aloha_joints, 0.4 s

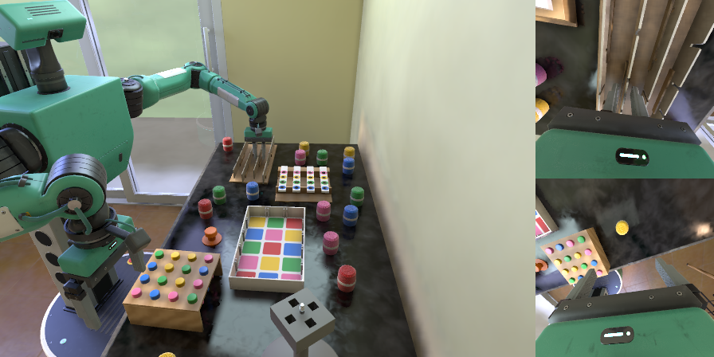R joints 113 71 -101 109 101 -98 38, 509 -414 241, 0 0 -100, 0 -100 0, 110. L joints 75 83 -88 110 84 -78 -54, 467 495 36, 0 -1 -100, -99 -15 0, 23. Torso joints 479. Base. Camera 873 -715 684, -25 82 -51, 96 28 -4
[1.305, 1.454, -1.535, 1.921, 1.470, -1.362, -0.946, 0.21, 1.978, 1.248, -1.758, 1.906, 1.757, -1.715, 0.660, 1.00, 0.479, 0.000, 0.000, 0.000]

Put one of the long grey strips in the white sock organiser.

[1.305, 1.452, -1.535, 1.918, 1.471, -1.363, -0.948, 0.01, 1.978, 1.248, -1.758, 1.906, 1.757, -1.715, 0.660, 1.00, 0.479, 0.000, 0.000, 0.000]
